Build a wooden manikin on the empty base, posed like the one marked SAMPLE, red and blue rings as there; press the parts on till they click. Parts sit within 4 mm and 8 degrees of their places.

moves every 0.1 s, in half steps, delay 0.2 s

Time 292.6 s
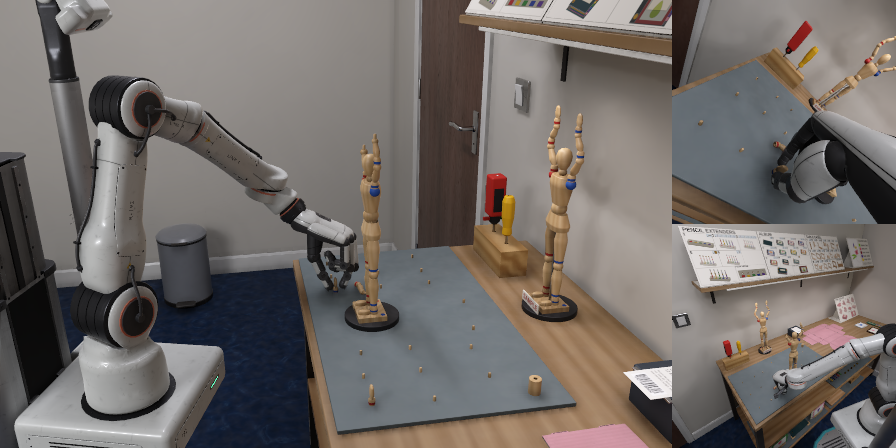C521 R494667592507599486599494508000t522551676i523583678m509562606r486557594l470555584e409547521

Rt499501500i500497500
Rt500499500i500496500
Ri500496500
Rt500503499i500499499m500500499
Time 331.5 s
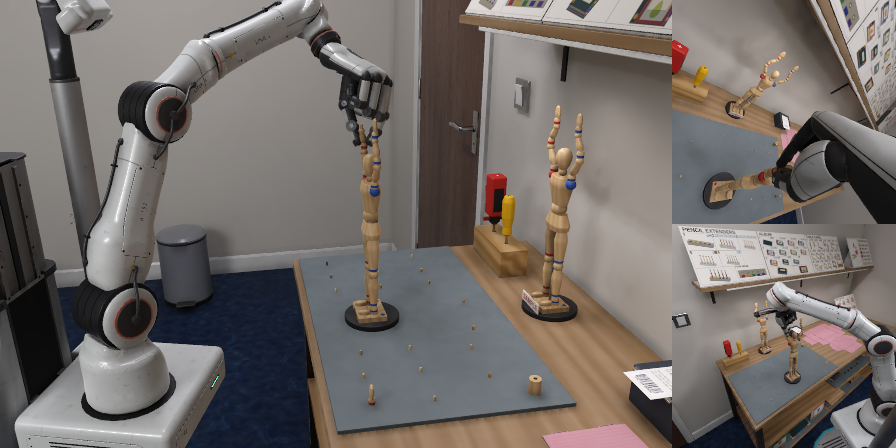C521 R512576575496596473592493462000t521552676i524578677m509562592r486559582l469559574e419551527

R498498498502482498500r499502499
R498498498502482500500
R498498498502482500500
R496498498502482498500
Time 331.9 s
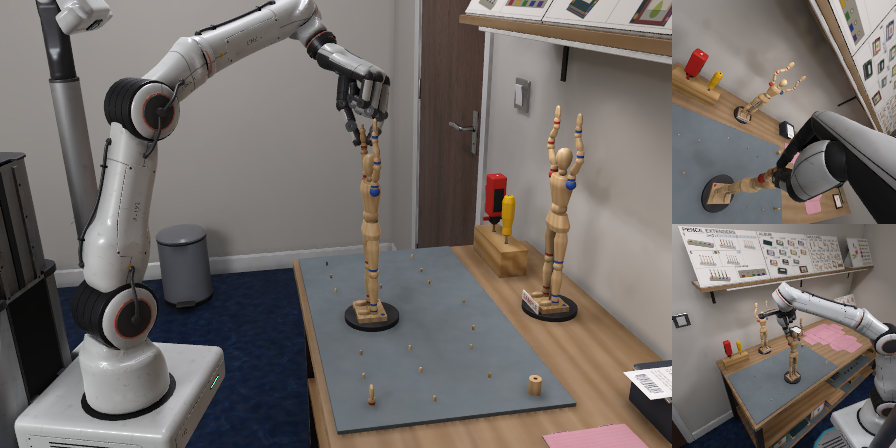C521 R512576575500596473597493475000t521552676i523578677m509564590r485561580l469560572e415549522

R496498496502482498500
R496496498502482500500
R498498498500482500500
R498498498500482498500
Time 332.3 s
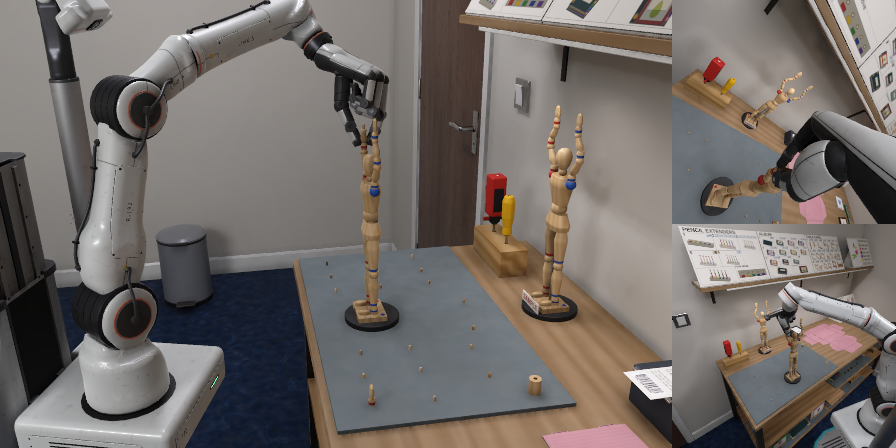C521 R512576575504596473599493489000t521552676i523578677m509564590r485561580l469560572e411547518

R496498498502482498500
R496496498502482498500
hold
R500498498502498500500
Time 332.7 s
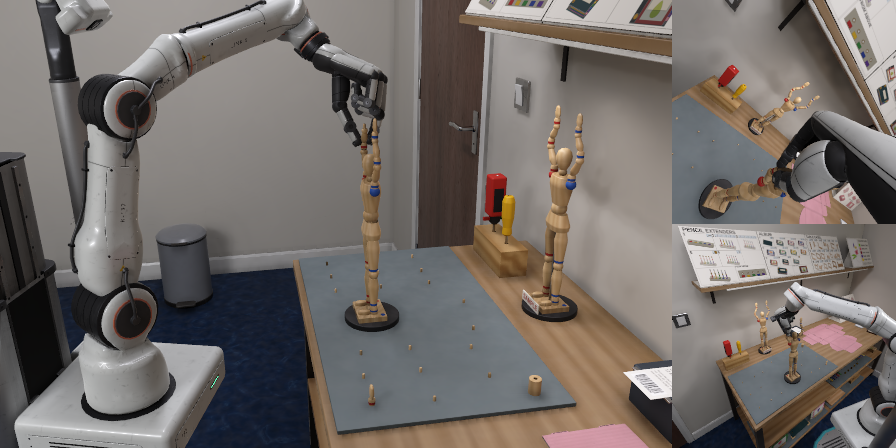C521 R512576575508596474600493503000t521552676i523578677m509564590r485561580l469560572e408546514

hold
hold
R498500496
hold
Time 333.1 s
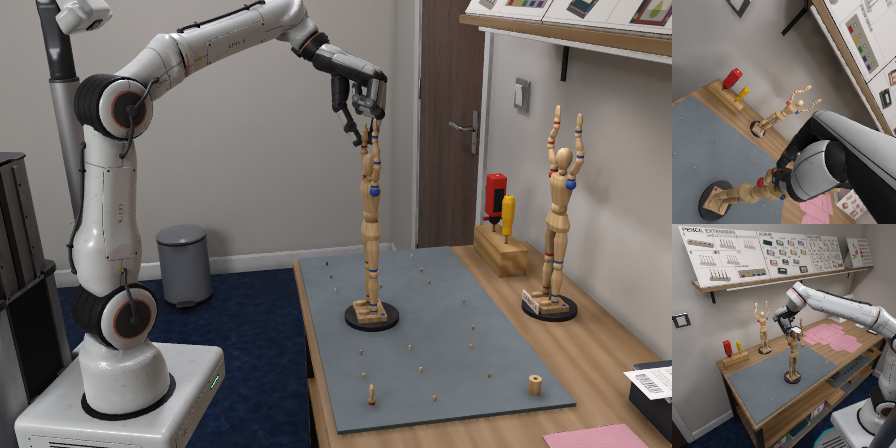C521 R512576575508596474600493505000t521552676i523578677m509564590r485561580l469560572e406546512

R498500498
R500502498
R500508496
R500514496
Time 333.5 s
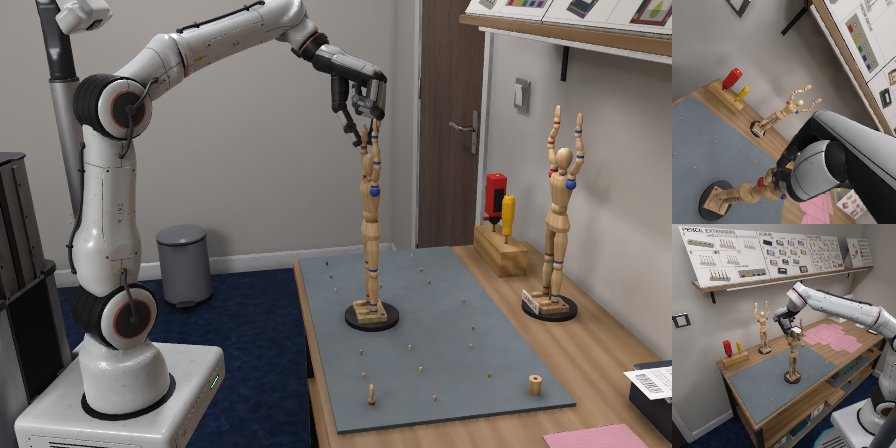C521 R512576575509596474600493505000t521552676i523578677m509564590r485561580l469560572e406546512

R500520496
R500524494
R500524494
hold
